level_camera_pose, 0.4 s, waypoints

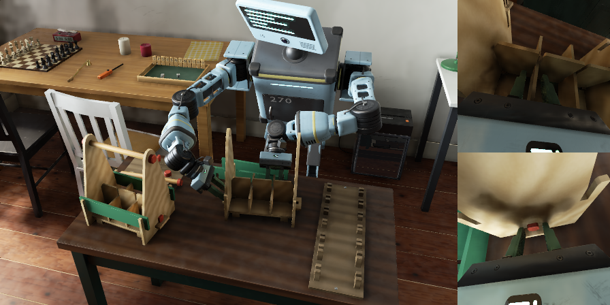R -39 965 1179, 74 66 -12, -16 0 -99, 36. L 132 940 1174, -14 61 -78, -99 -1 16, 30. Base. Camera 1010, -1 56 83, 100 2 0
R490741545574566488484500401036 L533735544486561422401499516030 B500500500

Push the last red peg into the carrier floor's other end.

R487739546574566488484500401036 L534731547487561422401500516030 B499500500
